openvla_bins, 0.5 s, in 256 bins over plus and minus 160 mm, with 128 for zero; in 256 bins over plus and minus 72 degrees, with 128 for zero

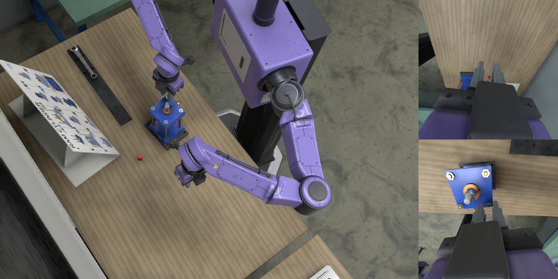R -141 -155 1704, -9 41 91, -76 -62 20, 21. L -55 123 1509, -9 41 91, -83 47 -29, 22. Base. Camera 1688, 9 -41 -91

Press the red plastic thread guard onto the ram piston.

98 168 74 125 141 155 96 128 128 128 128 128 128 60 128 128 128
